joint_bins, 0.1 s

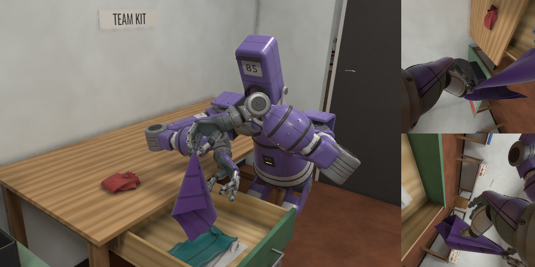R joints 112 37 -80 139 17 -67 -5, 508 28 932, 93 -2 -37, 2 100 0, 48, tips 15 21 124, 21 101 125, 4 67 125, -12 72 121. L joints 130 33 -59 101 73 -65 -41, 620 15 1101, 82 -2 -57, 2 100 0, 0, tips 17 -40 124, 22 -51 126, 5 -47 125, -13 -47 122. Torso joints 267. Base. Camera 1351 531 1491, -78 -53 -35, -57 82 3

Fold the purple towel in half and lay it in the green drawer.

128 128 128 128 128 128 128 126 128 128 128 128 128 128 128 128 128 128 128 128 128 128 128 128 128 128 128 0 128 128 128 128 128 128 128 128 128 128 128 128 128 128 128 128
